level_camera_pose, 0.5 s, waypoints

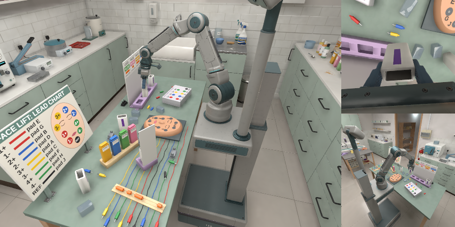R -185 634 1230, -16 99 -1, 2 0 -100, 58. Base. Camera 831, -1 58 81, 100 1 0
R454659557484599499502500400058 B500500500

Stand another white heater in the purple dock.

R446670588485599504476500403047
